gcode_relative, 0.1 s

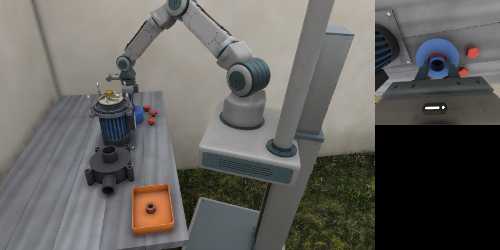R 609 -147 837, 0 1 -100, 39 -92 -1, 43. Base. Camera 33 814 1401, 24 -82 -52, -96 -29 2

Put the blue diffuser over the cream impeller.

G91 G1 X-0.1 Y0.0 Z15.0 A0.0 B0.0 C0.0 S34.2
